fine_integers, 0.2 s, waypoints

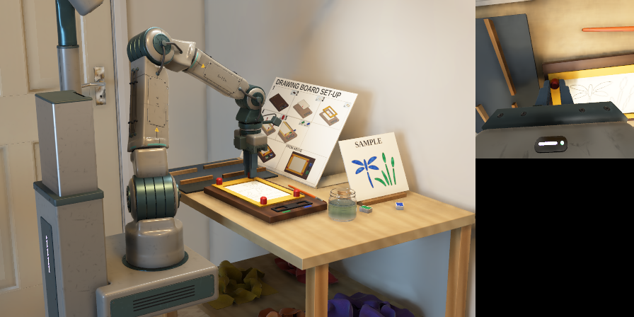R 458 183 45, 0 1 -100, 1 -100 -1, 18. Base. Camera -644 -1563 631, 50 83 -25, 85 -52 -1
45775,18254,4503,-31315,-196,-74,1783,0,0,0

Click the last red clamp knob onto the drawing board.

45872,18202,4590,-31311,-175,-60,3387,-3,2,9
